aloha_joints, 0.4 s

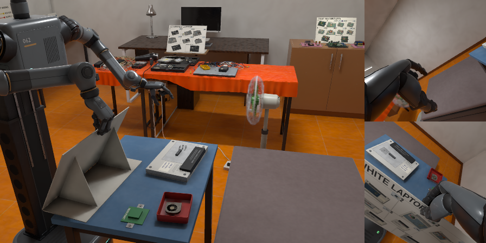R joints 56 65 -68 126 61 -78 70, 485 -127 1036, -37 -3 -93, 93 7 -37, 0, tips 16 40 123, 24 53 125, 6 53 124, -13 40 63. L joints -38 68 -12 104 -51 -33 128, 422 504 921, 42 20 -88, -80 -37 -47, 50, tips 17 -1 124, 28 -91 125, 6 -43 75, -13 -40 66. Torso joints 781. Base. Camera 1220 -961 1558, -39 82 -42, 91 42 -2
[-0.656, 1.196, -0.215, 1.807, -0.896, -0.574, 2.227, 0.52, 0.017, -0.001, 0.124, 0.028, -0.091, 0.125, 0.006, -0.043, 0.075, -0.013, -0.040, 0.066, 0.985, 1.140, -1.179, 2.201, 1.061, -1.360, 1.223, 0.00, 0.016, 0.040, 0.123, 0.024, 0.053, 0.125, 0.006, 0.053, 0.124, -0.013, 0.040, 0.063, 0.781, 0.000, 0.000, 0.000]

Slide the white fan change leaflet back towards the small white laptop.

[-0.656, 1.195, -0.215, 1.806, -0.897, -0.573, 2.228, 0.52, 0.017, -0.001, 0.123, 0.027, -0.091, 0.125, 0.006, -0.043, 0.075, -0.013, -0.040, 0.066, 1.048, 0.986, -1.196, 2.096, 1.058, -1.406, 1.232, 0.00, 0.022, 0.073, 0.105, 0.022, 0.034, 0.115, 0.006, 0.035, 0.114, -0.013, 0.040, 0.058, 0.781, 0.000, 0.000, 0.000]
